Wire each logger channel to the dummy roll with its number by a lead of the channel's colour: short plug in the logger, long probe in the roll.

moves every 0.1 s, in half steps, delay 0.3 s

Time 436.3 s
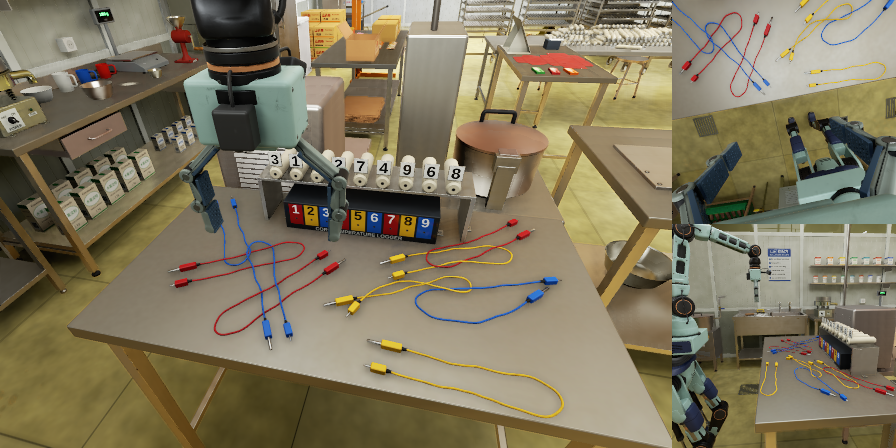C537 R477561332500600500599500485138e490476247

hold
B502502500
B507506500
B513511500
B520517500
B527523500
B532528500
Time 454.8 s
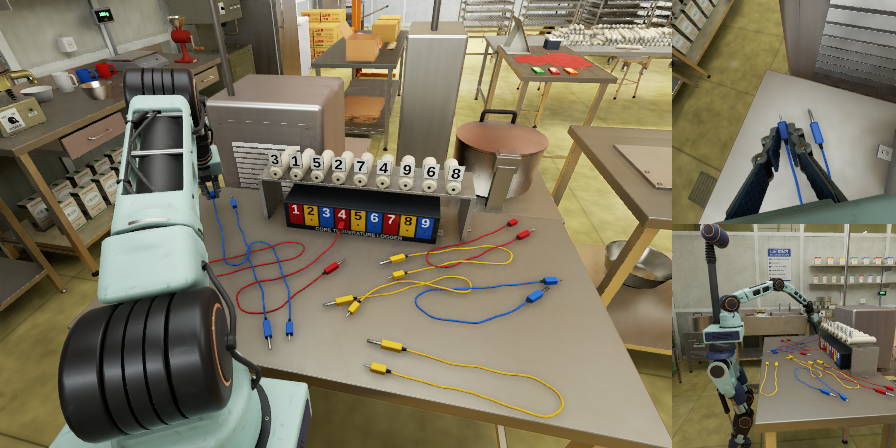C537 R399630478483589543593500536014e435528372

R522494400497510499500
R563500416498516501500
R593506442498518501500
R610508462497520499500
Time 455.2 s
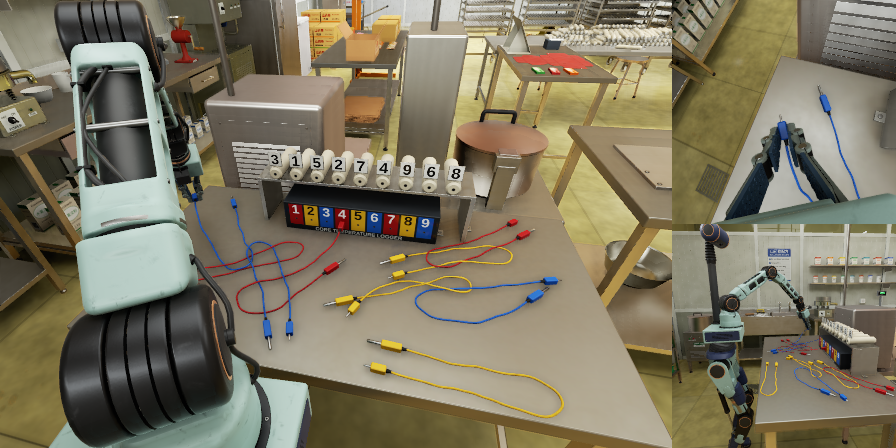C537 R394625456485588544594500534014e431509359

R615510471497520499500
R616510474500520500500
R615508473500520500500
R613508473499522498500
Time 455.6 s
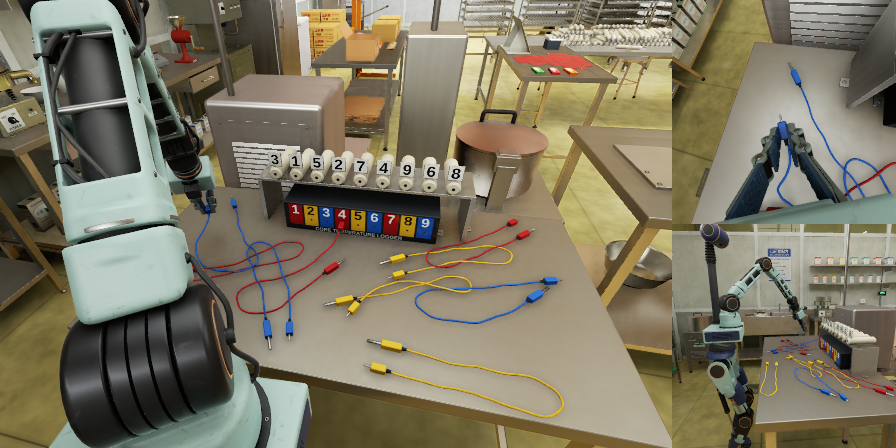C537 R411626444490589545598500522014e435502354

R616508474499522498500
R615510473500520500500
R613508473500520500500
R613508473499522498500
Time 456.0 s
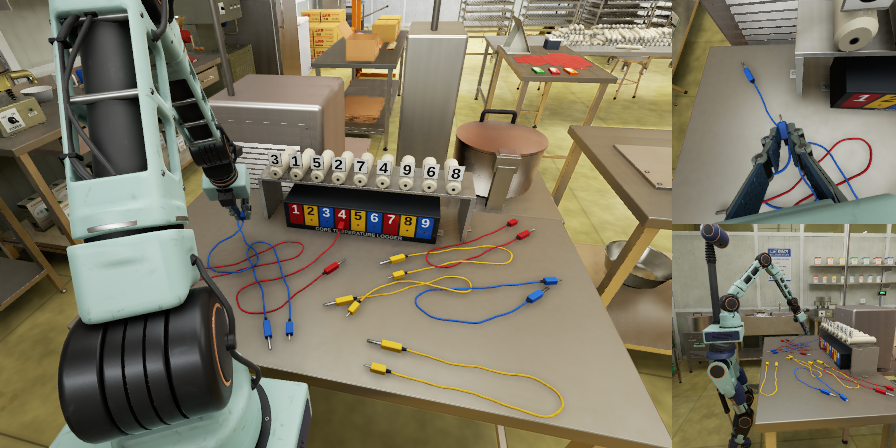C537 R436628438497588547600500507014e444498352

R613508473499522498500
R614510475500520500500
R604516485500518500500
R590524498499516498500
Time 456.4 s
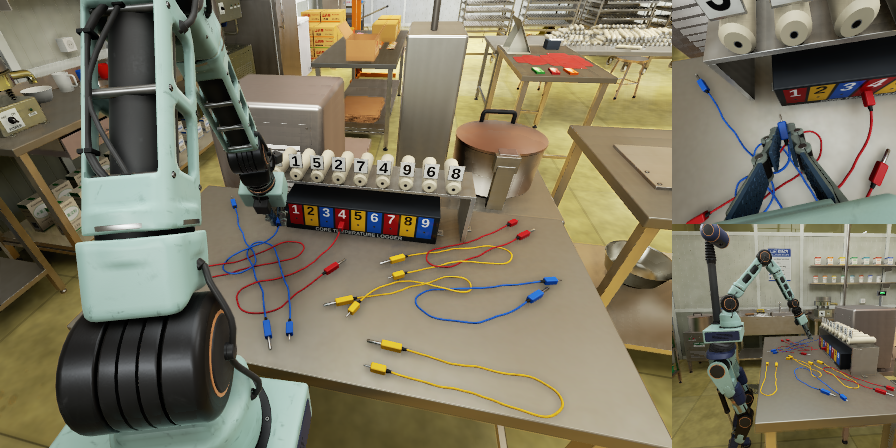C537 R460630432504588547600500491014e454496351

R554528512
R524524522
R507514515
hold
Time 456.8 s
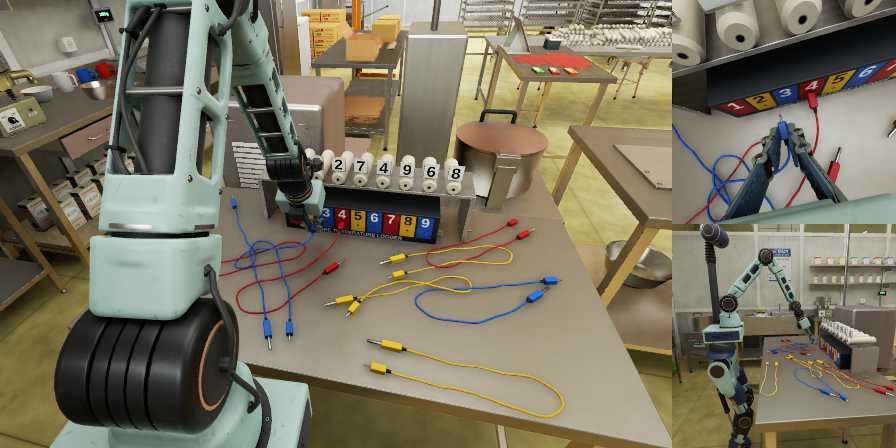C537 R483633429511588546597500477014e465497352

hold
hold
R501502508501500502500
R501504516
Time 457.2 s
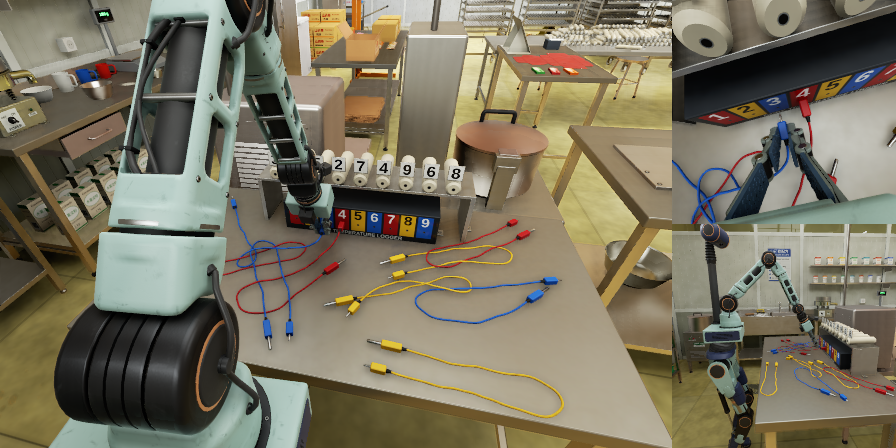C537 R486637431512588545597499477014e466500355

R504504518501500502500
R502502514
R502500514
R502500514
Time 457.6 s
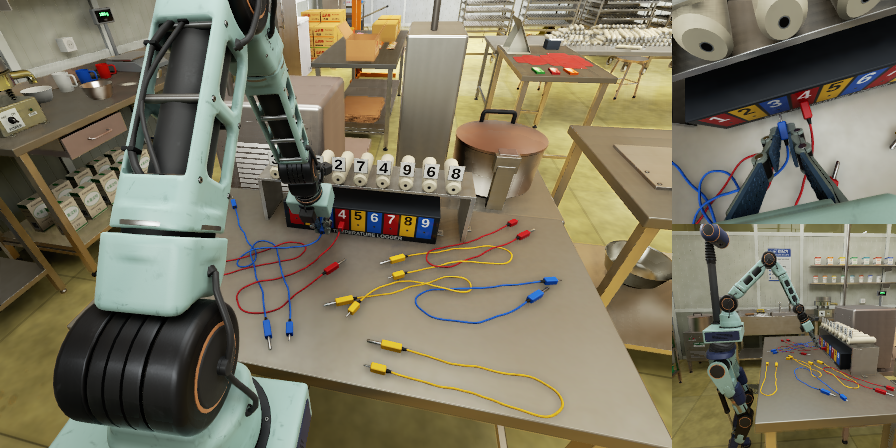C537 R486637433511588546597500476014e467501356

R502500512
R501498510
R501498510
hold
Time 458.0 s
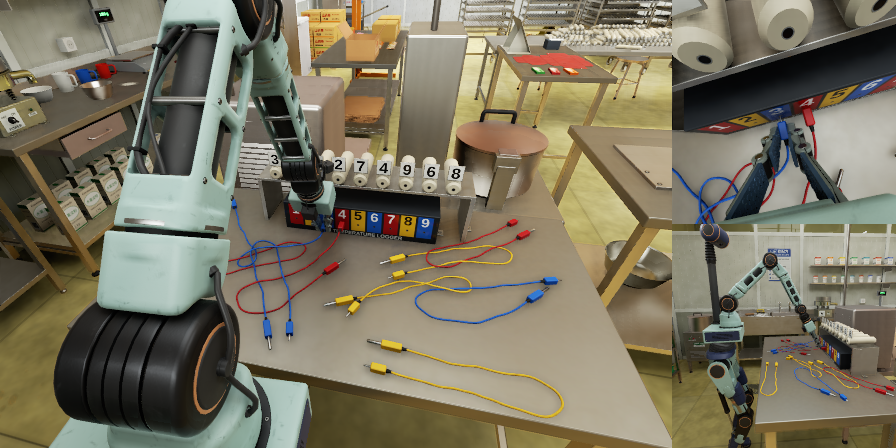C537 R487637436511589545597500476014e468503357

hold
hold
R502498512
R504498520
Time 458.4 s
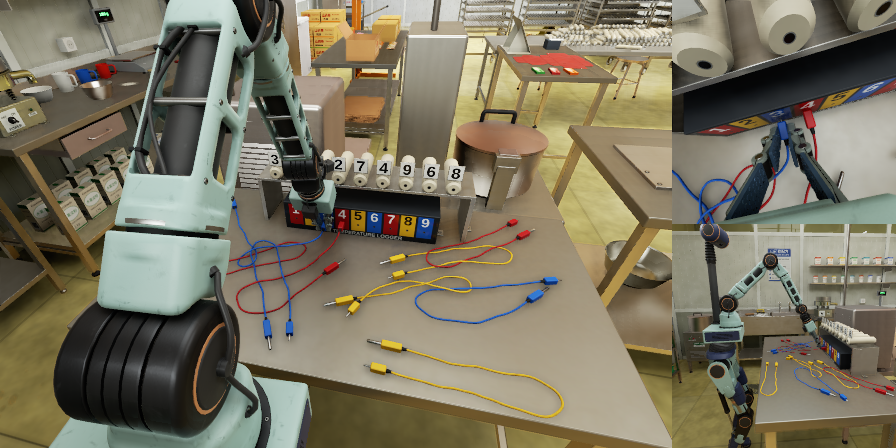C537 R487637437511589545597500476014e469503358

R506498525504500501500
R506496532506500500500
R507496535508500497500
R507496534508500497500
R508494537
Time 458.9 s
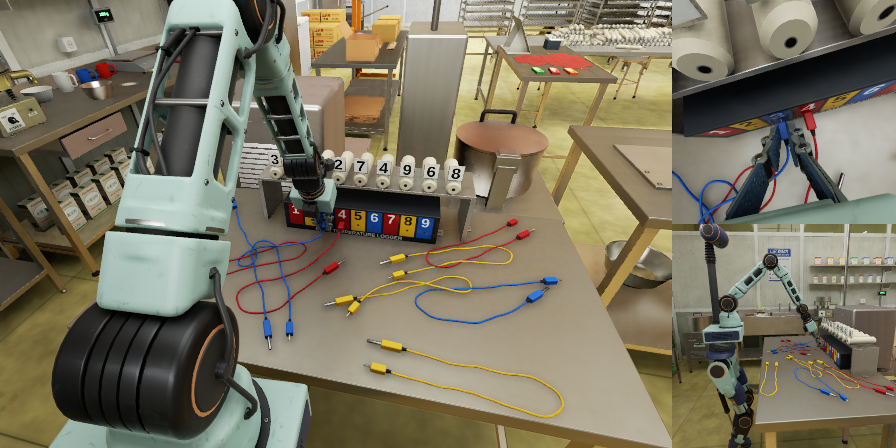C537 R488637438510589545597501476014e470504358

hold
R506496530
R504496520508500499500
R502496512
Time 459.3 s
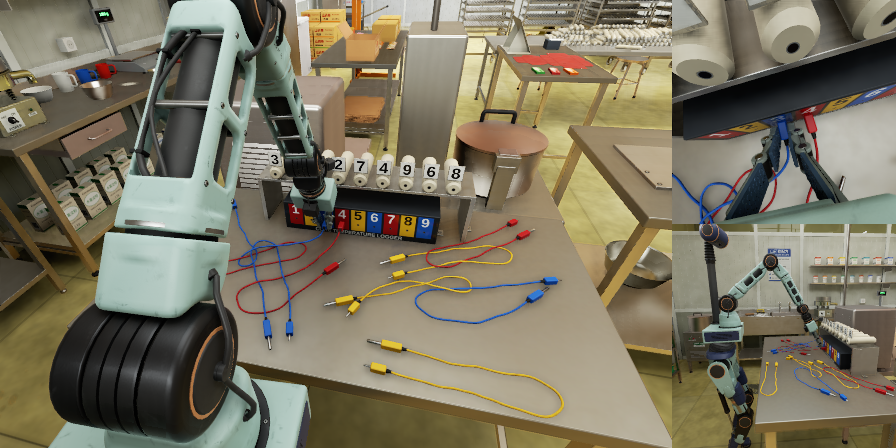C537 R488637438510589544597500477014e469504359

R499498504506500498500
R499498504504500499500
hold
hold
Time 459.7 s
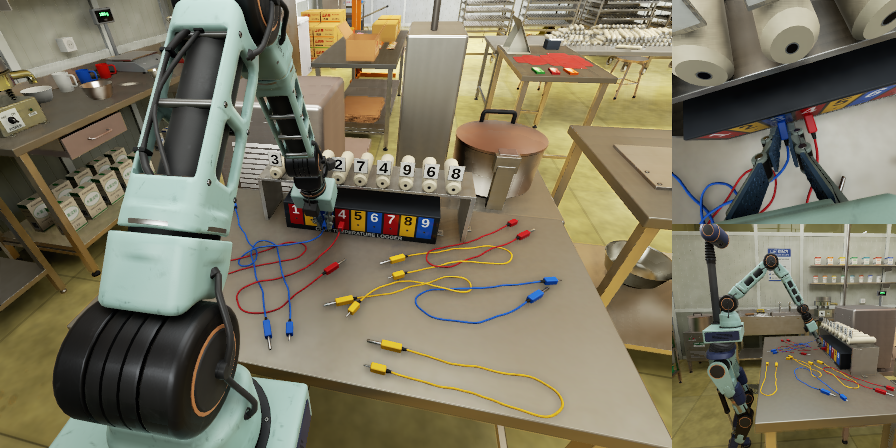C537 R488637438510589545597501477014e469504358

R500500500500500500500
hold
hold
hold
R501498502502500499511
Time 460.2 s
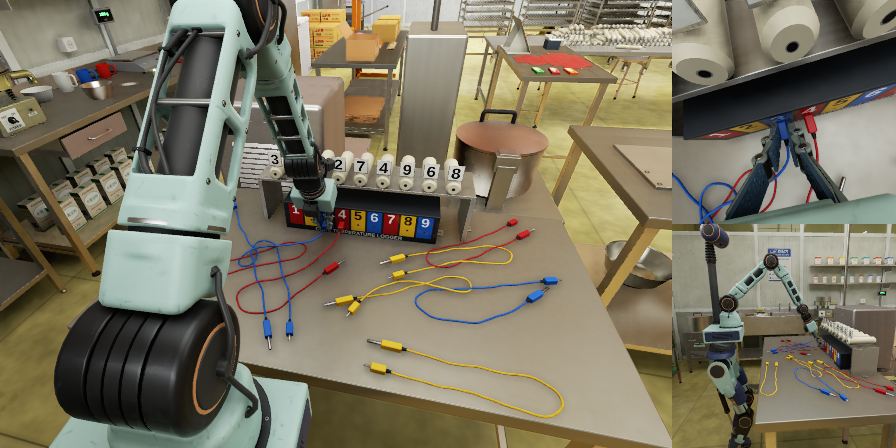C537 R488637438511589545597500477014e469504358

R499498504
hold
hold
hold
hold
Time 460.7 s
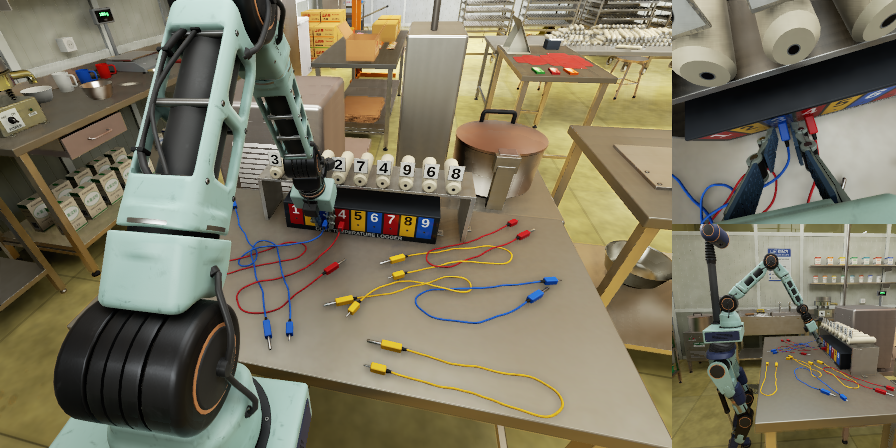C537 R488637439511588546597500477025e469504358

hold
R500482494
R502464487500502500500
R518452477500506500500
R536456469498512501500
R560474470498518501500
R577494471498522501500
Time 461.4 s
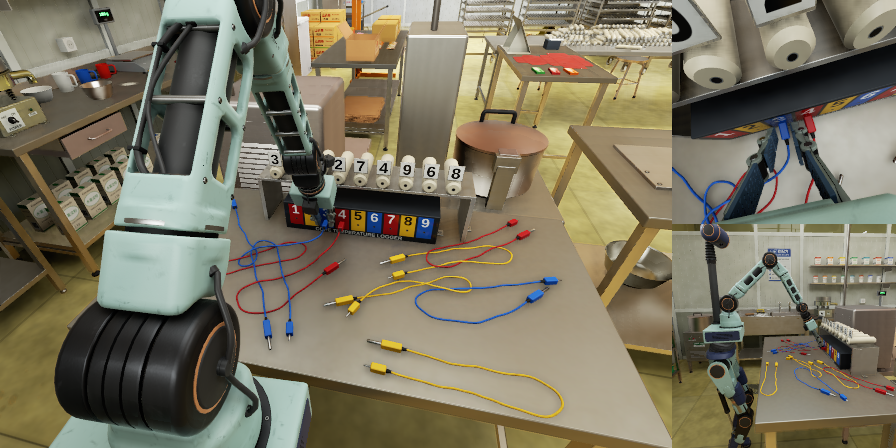C537 R488632437511588546597500476025e468499354

R584504472498522501500
R584504472496522501500
R582502473496524501500
R580504474498524501500
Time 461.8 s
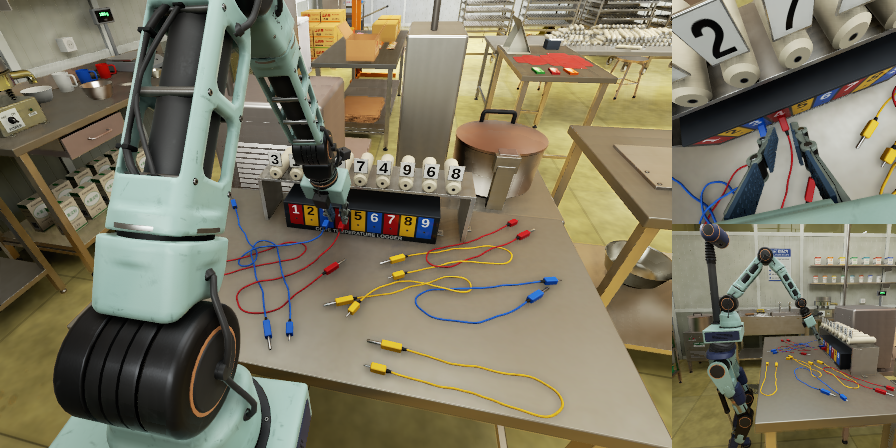C537 R502628430517589543593500462025e472497350

R580504474498522501500
R583504471498522501500
R583504471498524501500
R581504471498524501500
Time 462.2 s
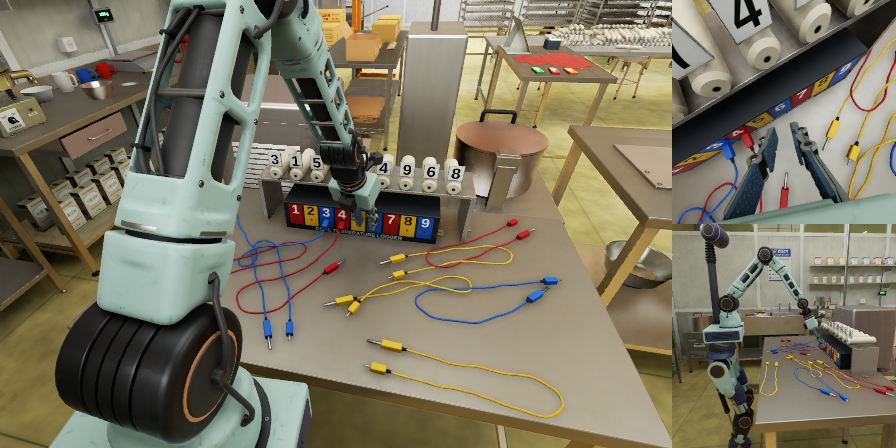C537 R519628424523590538585501447025e478498350

R582502473498524501500
R582502473498522501500
R579504472498522501500
R583504471498524501500
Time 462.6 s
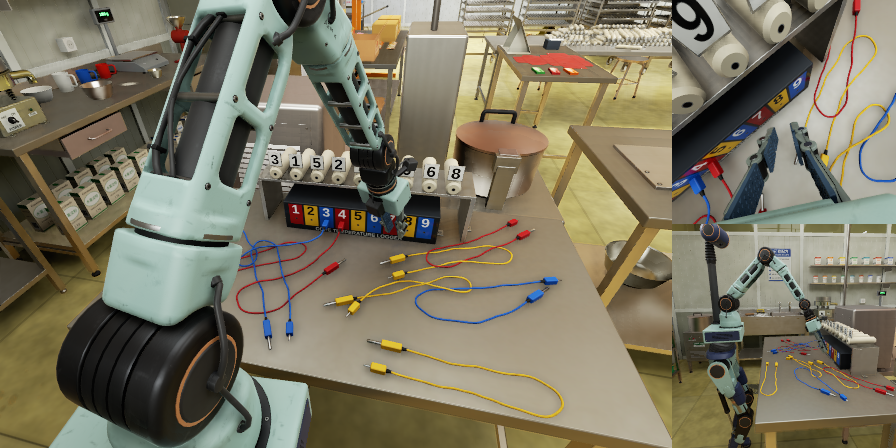C537 R535629418527591533576501435025e482499350

R579504472498524501500
R582502473498522501500
R580502474499522503500
R581504471499524503500
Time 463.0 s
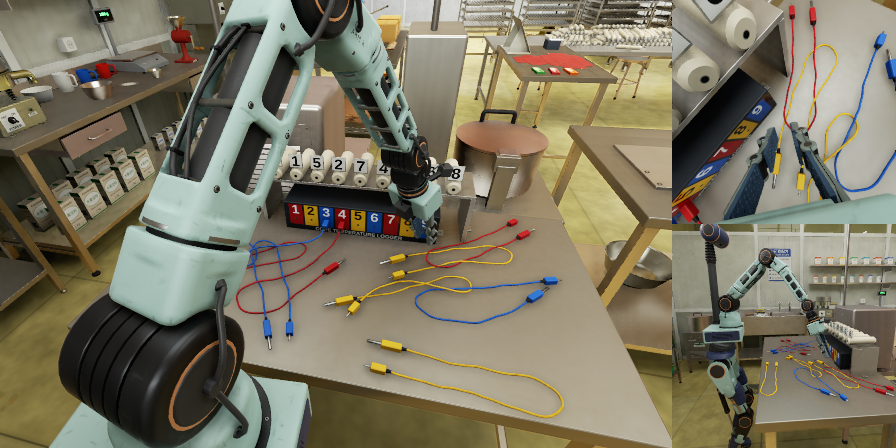C537 R554630411532591525562500421025e490504351

R583504471498524501500
R581504471498522501500
R581504471499522503500
R579504472501522502500
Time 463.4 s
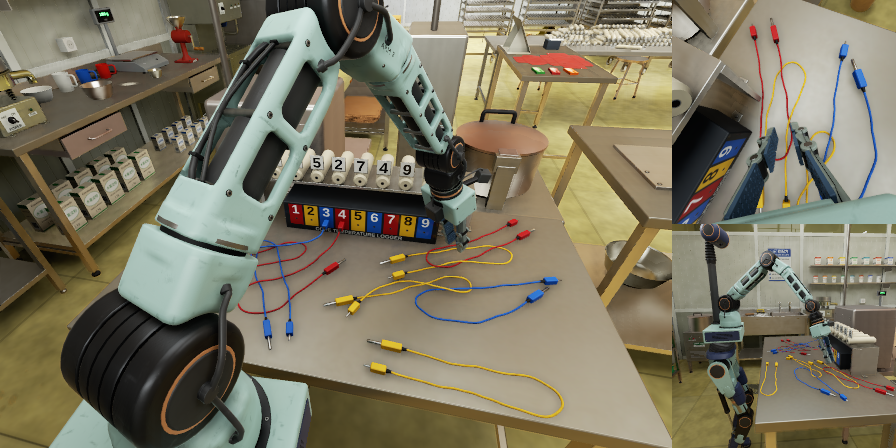C537 R572631405534592518547500412025e497509351

R580502474500524500500
R580502474498522501500
R579504472498522501500
R581504471501524502500
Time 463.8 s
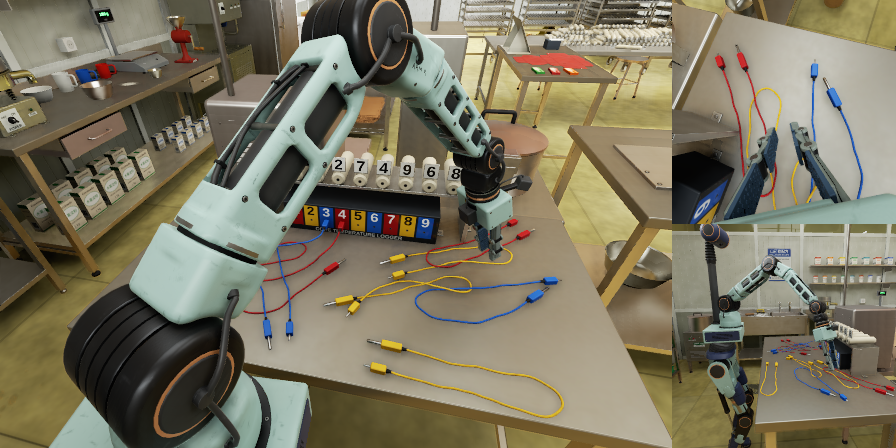C537 R589631399534593512531501405025e506517352

R581504471501524502500
R576504475500520500500
R559504481500516500500
R542502486500512500500
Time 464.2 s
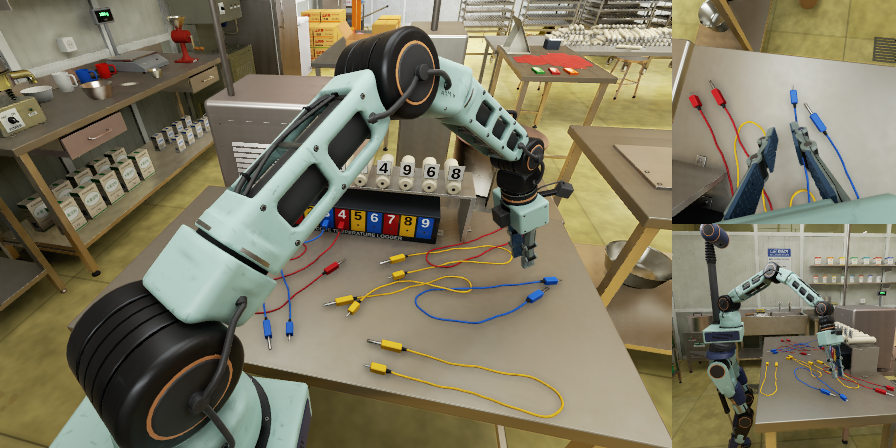C537 R604632393534594506517500401025e513525352

R521500493
hold
hold
hold
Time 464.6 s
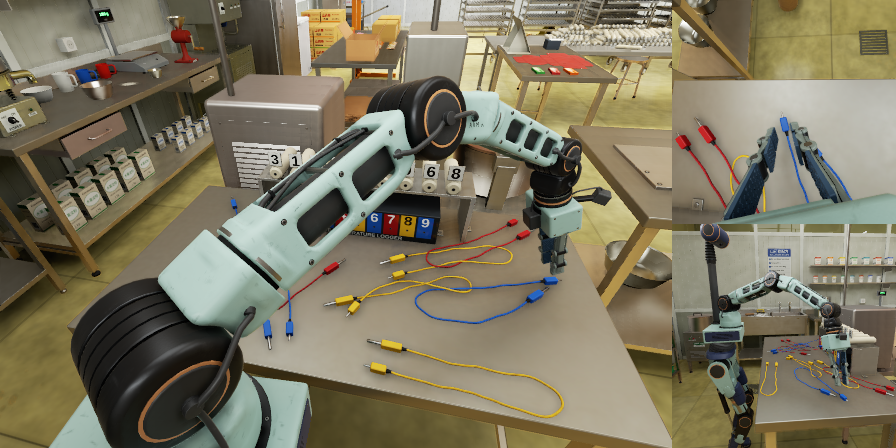C537 R618633388533594501503500400025e521537350

R503520501502502499496
R503540501502502499494
R501554502
R501552504
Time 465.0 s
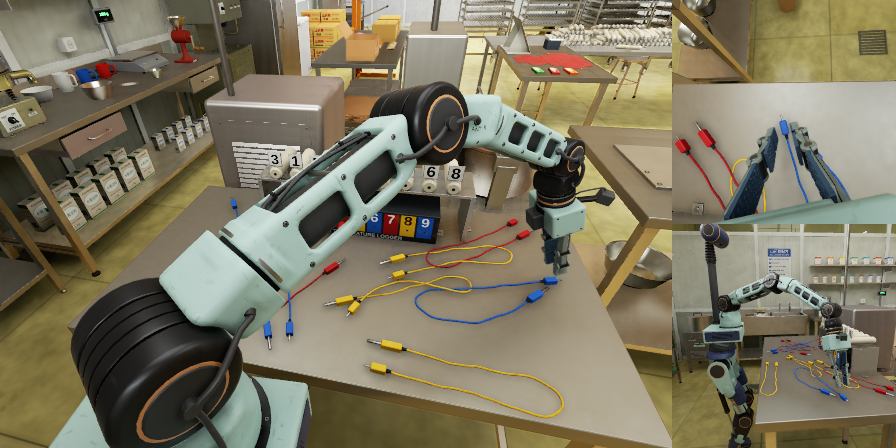C537 R619633388534594501503500400025e522538350

R501542502
R500526500
R500512500
hold
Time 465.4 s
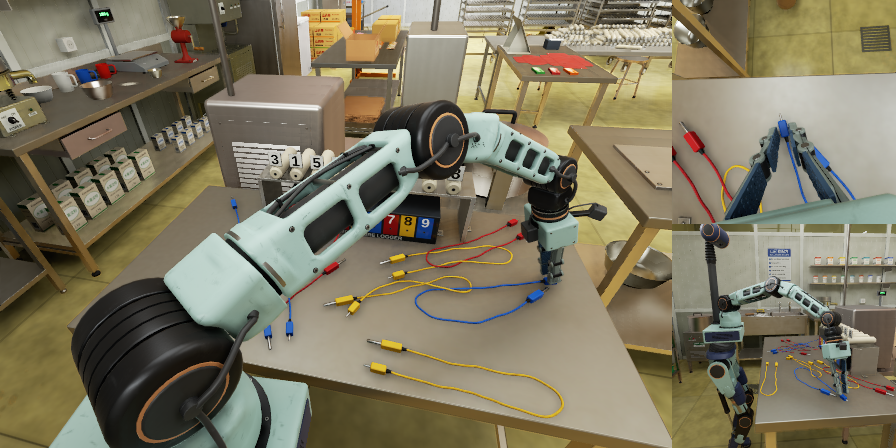C537 R619644389534594501502500400019e523545351

R499506498500500500500
R497506499500500500481
hold
hold
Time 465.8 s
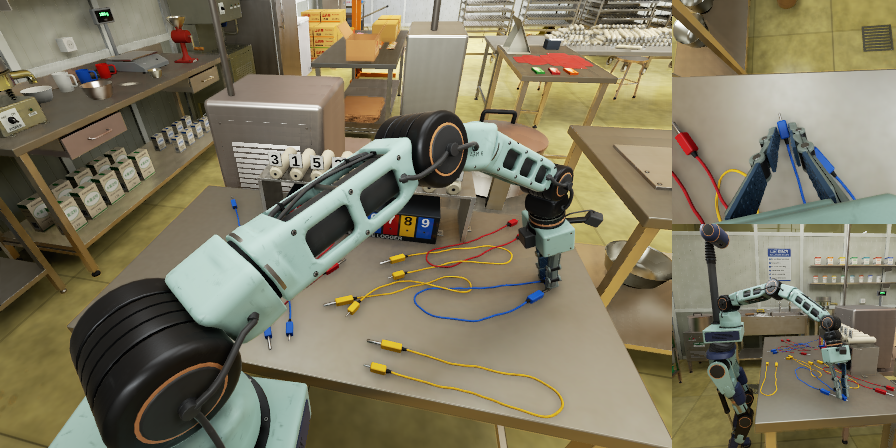C537 R619645389534594501502501400019e523545351

R499506503
hold
hold
R499488503
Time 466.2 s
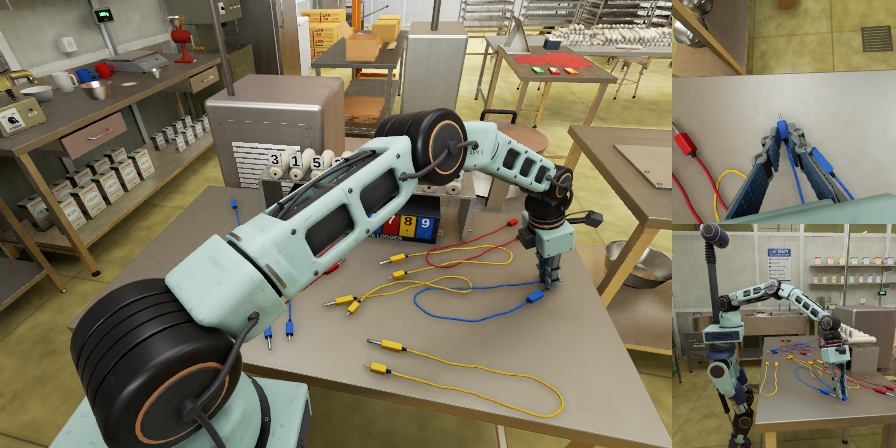C537 R619645388535594501502500400014e523545351

R499466503
R494432502500496500500
R481416506498490501500
R447434518500470500500
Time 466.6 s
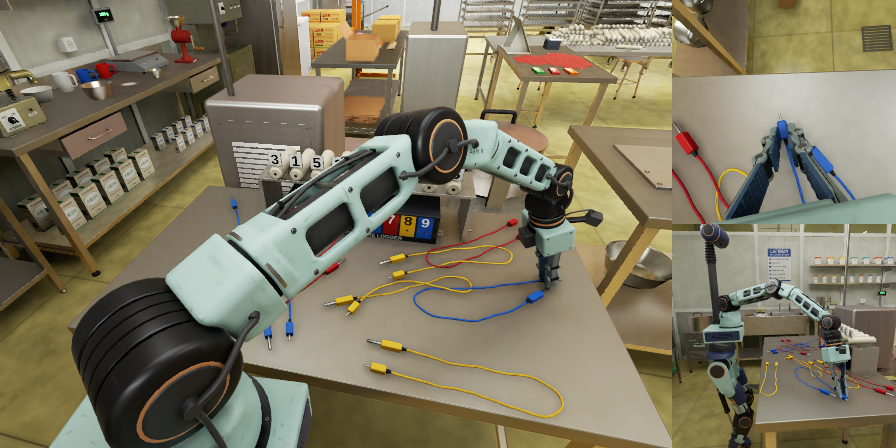C537 R619644389535594501502501400014e523544351

R413468529499452498500
R393488533499444498500
R387496535500440500500
R389502534501440502500
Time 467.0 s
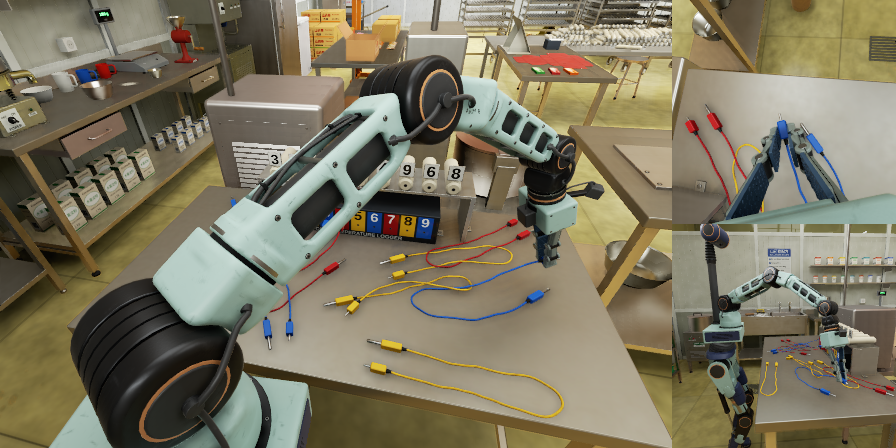C537 R608629392535593509523501403014e515525349

R389502534501440502500
R389504534501440502500
R387506535501438502500
R391510534503440501500
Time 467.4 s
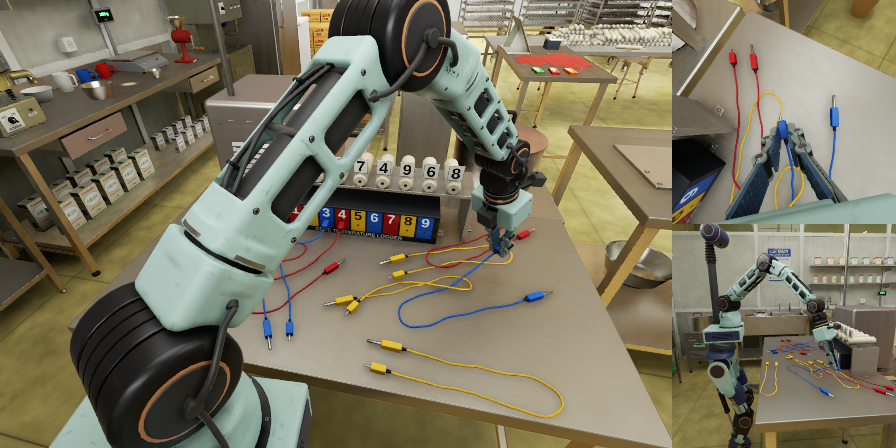C537 R587629399530593522559500419014e510513344

R394516535503442501500
R409524538501450502500
R431530540501460502500
R463532535501476502500
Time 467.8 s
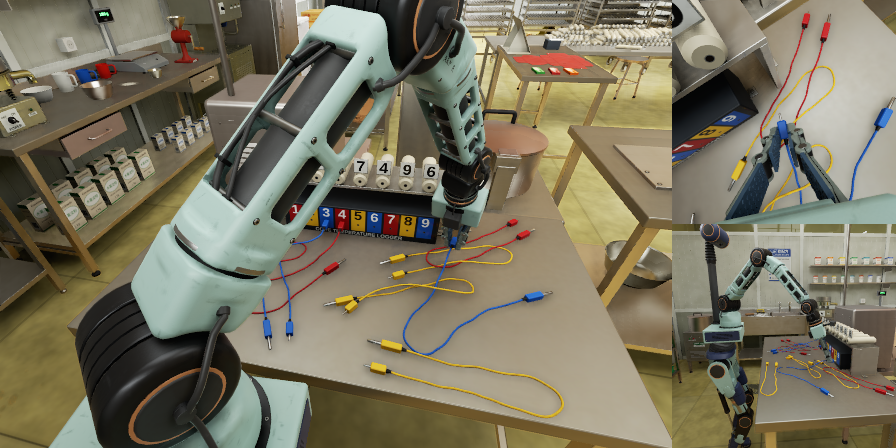C537 R561631408516592535591500458014e510505335

R490526528
R501516516500498500500
hold
hold
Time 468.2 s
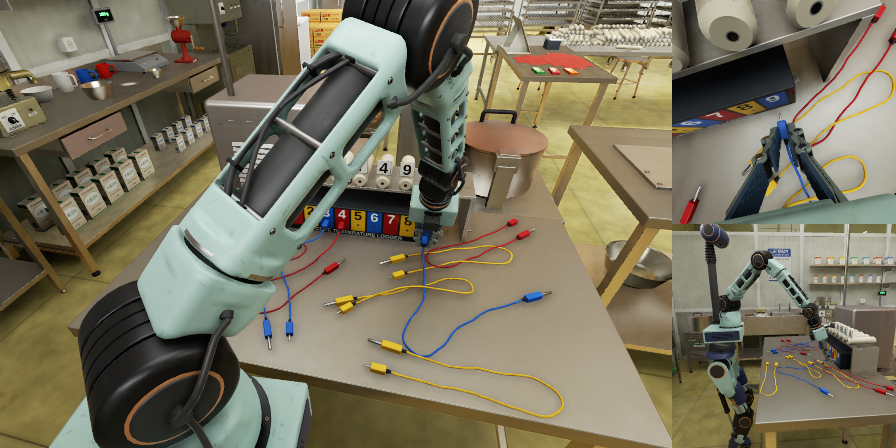C537 R551636415508593537597501476014e513509336

hold
R504498505
R506498511497498499500
R506498513
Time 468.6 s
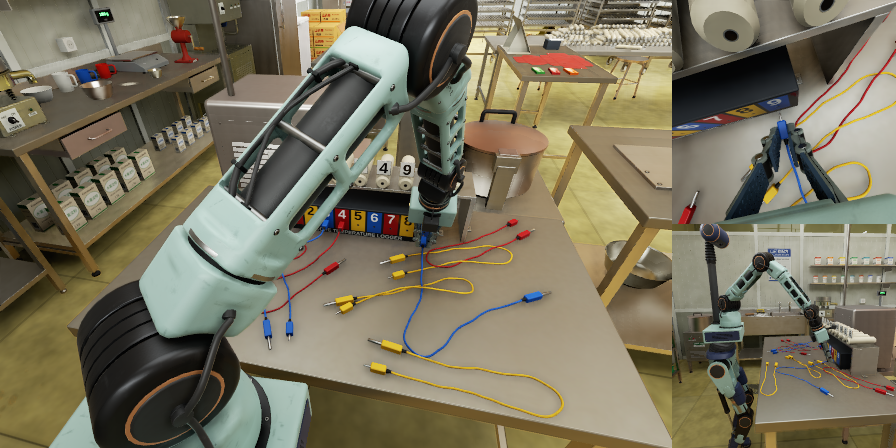C537 R552638416508593537597501476014e514511338

R502500514
R502500514
R503500516
R506498519
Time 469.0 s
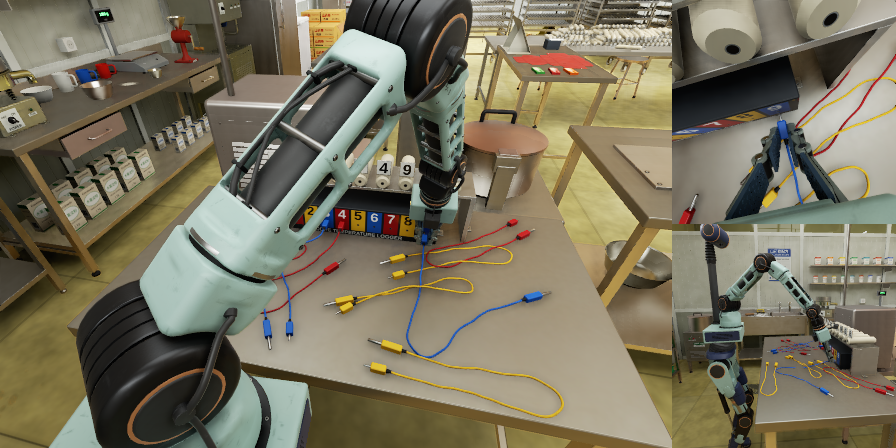C537 R553637419509593536597500477014e513512340

R506498525502500499500
R507498527504500499500
R506498532506500498500
R507496534508502497500
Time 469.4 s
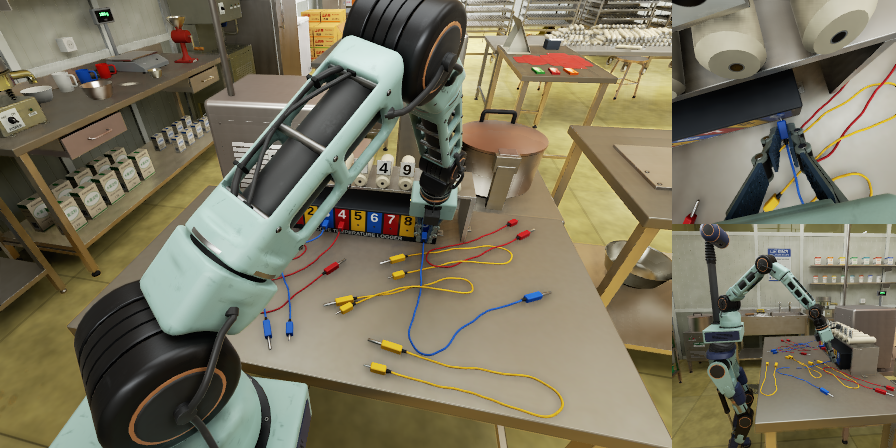C537 R553637421508593535597500477014e513514342

R509496539
R509496541509500497500
hold
R506498525508500497500
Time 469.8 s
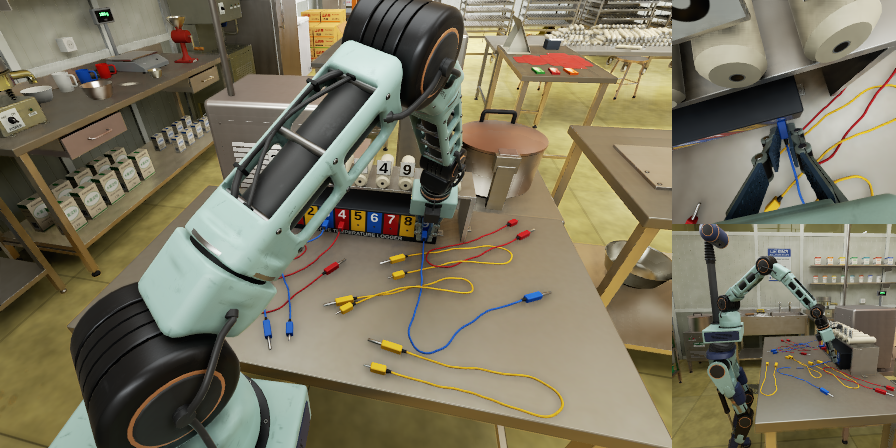C537 R553637422508593535597501477014e513515343

R502498514
R502500506505500496500
R499500498502500499500
R499500498
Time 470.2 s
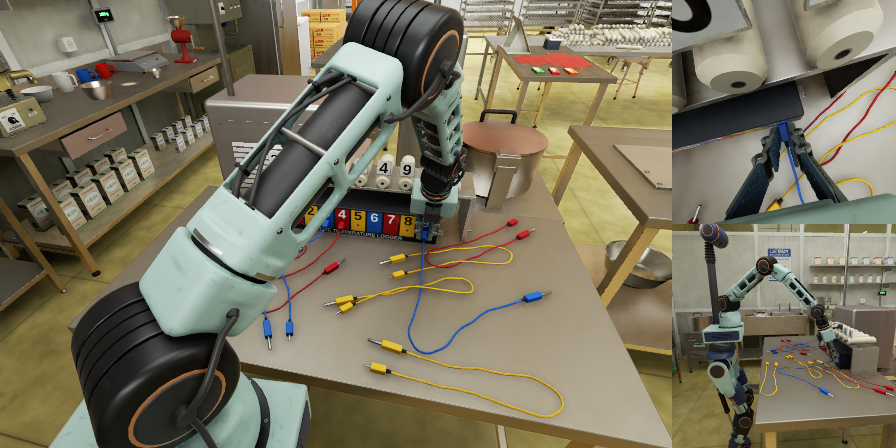C537 R554637423508593536597501477014e514515343

hold
R499500498
hold
hold
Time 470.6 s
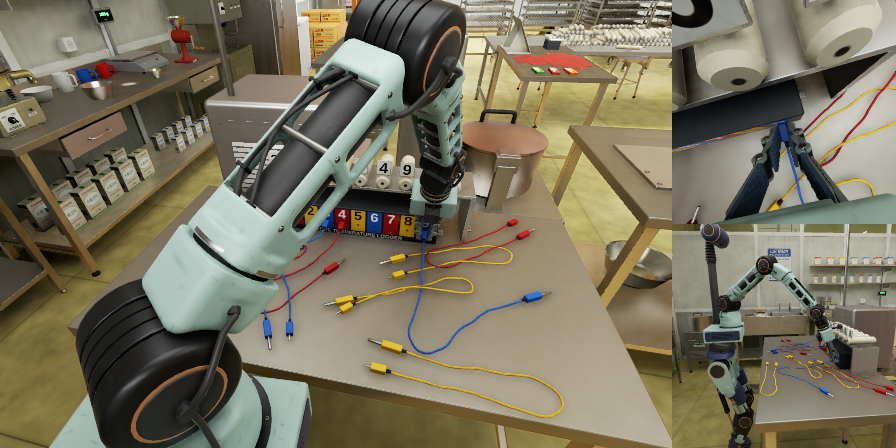C537 R554637423508593536597500477014e514515342

hold
R499500496499500498511
hold
hold
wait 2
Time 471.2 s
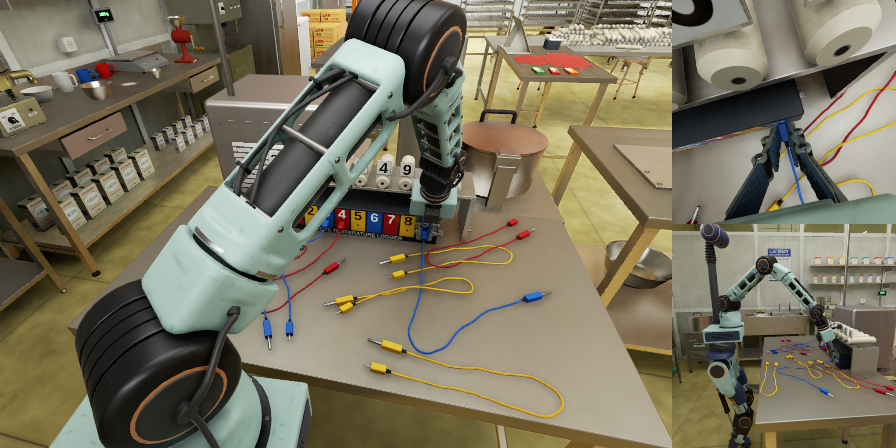C537 R554637423509593536597500477016e513514342

hold
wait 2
R500482494
R498462488500496500500
R491452484498478501500
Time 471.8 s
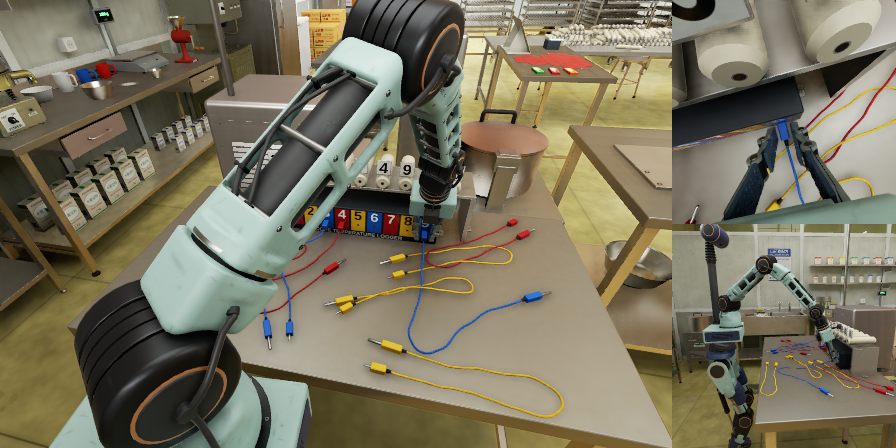C537 R554637423509593536597500477025e513514342

R483460480494458502500
R482480483492438503500
R477498489492424501500
R478508490491420499500
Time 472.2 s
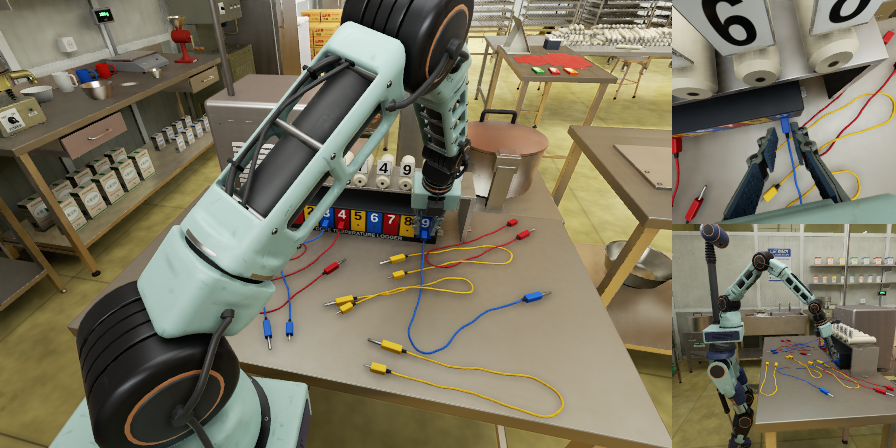C537 R552629419503593536600499493025e514510336

R476508491493420498500
R478508490492418496500
R478508490494416494500
R477508493494416494500
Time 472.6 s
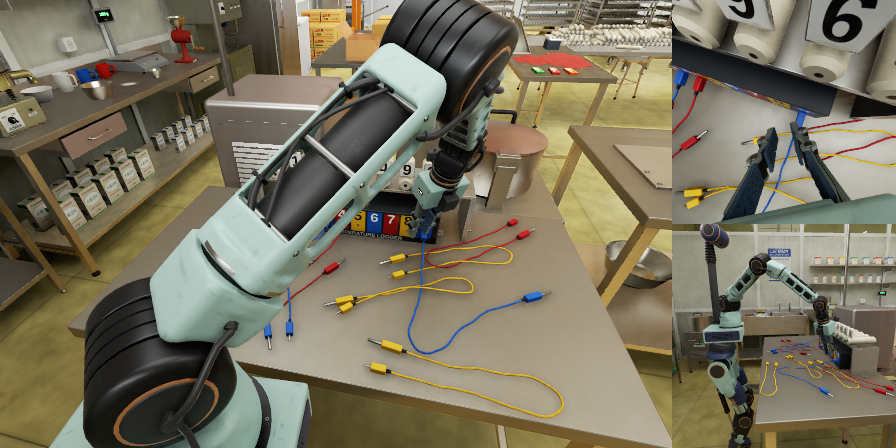C537 R547629417486596526587500549025e522517333

R478508490496420493500
R478508490497418492500
R478506490497418491500
R480506492499422490500
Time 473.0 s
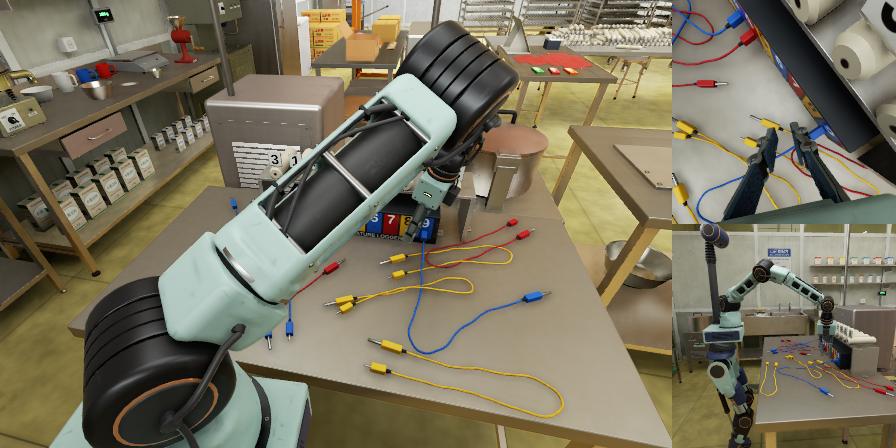C537 R542630415479597510543500591025e525524337

R480506492499426492500
R487506492500442494500
R488504496501462497500
R495502497502482499500
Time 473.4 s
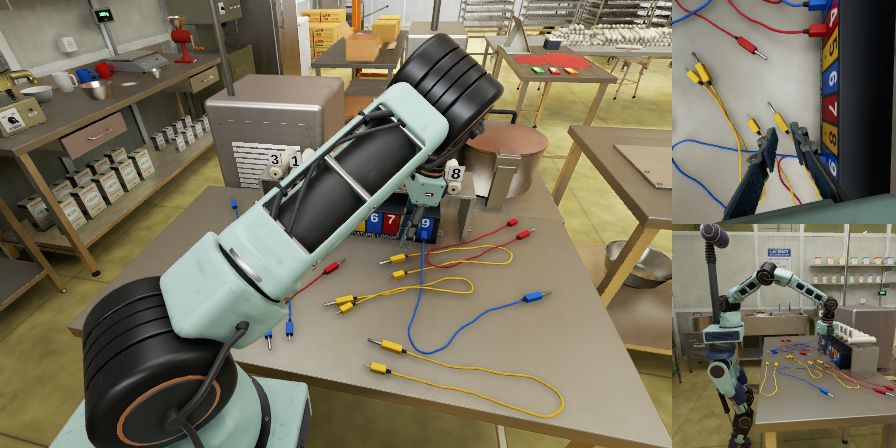C537 R538632413484599497485500599025e523526340

R500500500
R500500500500500500500
hold
R500504500
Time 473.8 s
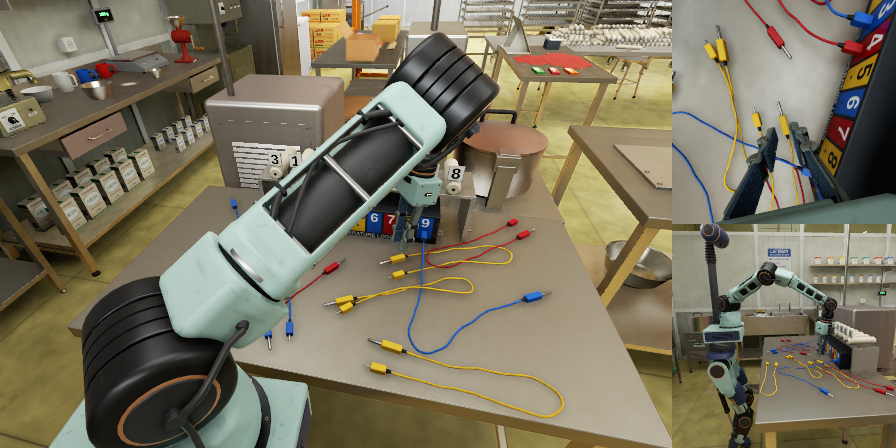C537 R537632412486599495468500595025e523526340

R500520500e507514502
R500538500e510524505
R500552500500502500500e509530510
R500554500
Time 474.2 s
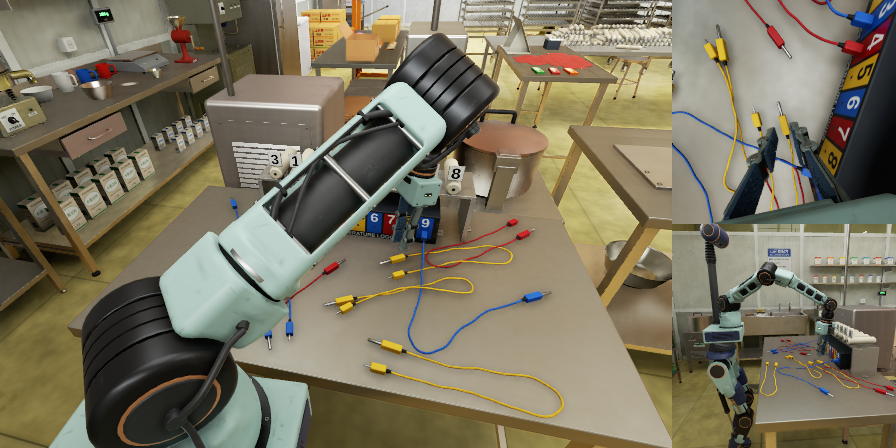C537 R536634412486599495467500595025e524527341

R499542498
R499528498
R500512500
hold
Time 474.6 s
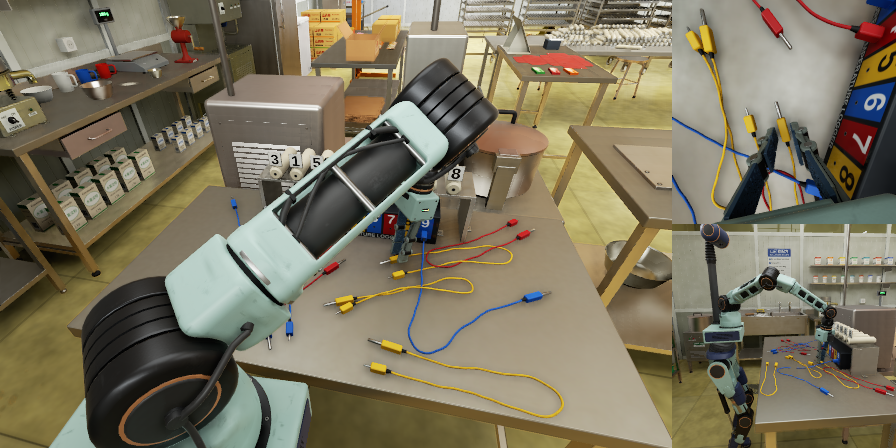C537 R536645412486599495468500595025e525533343

R500508500498500501490
R500508500500500500490
R500508500500500500490
R501506497498500501483
